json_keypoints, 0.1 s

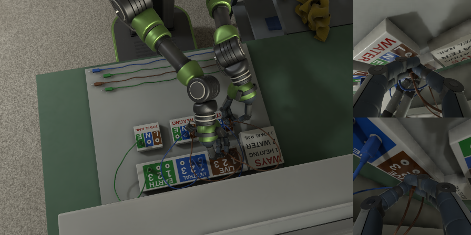R 783 96 73, 49 38 -79, -79 58 -22, 0, tips 0 -8 145, 12 -3 142, -12 10 146. L 689 158 72, 58 -23 -78, 61 76 23, 0, tips 0 8 144, 12 3 142, -12 -11 146. Base. Camera 899 -114 992, -27 9 -96, 20 98 4
{"right": {"points": [724.2, 50.8, 167.1, 790.9, 90.1, 74.9, 775.2, 101.7, 70.5], "thumb": [0.0, -8.4, 144.7], "index": [11.5, -3.2, 142.0], "middle": [-11.5, 10.5, 146.1]}, "left": {"points": [618.9, 185.7, 165.2, 694.8, 165.3, 74.0, 682.6, 150.1, 69.4], "thumb": [0.0, 8.2, 144.3], "index": [11.5, 3.1, 142.1], "middle": [-11.5, -10.7, 145.9]}, "base": [0.0, 0.0, 0.000]}

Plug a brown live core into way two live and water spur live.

{"right": {"points": [724.6, 51.5, 164.3, 791.1, 90.8, 71.9, 775.3, 102.4, 67.7], "thumb": [0.0, 13.1, 133.2], "index": [11.5, -12.7, 136.0], "middle": [-11.5, -17.6, 129.6]}, "left": {"points": [619.8, 185.5, 163.7, 695.5, 165.0, 72.3, 683.3, 149.8, 67.8], "thumb": [0.0, -12.8, 133.3], "index": [11.5, 13.1, 135.5], "middle": [-11.5, 16.9, 129.9]}, "base": [-0.1, 0.0, 0.000]}
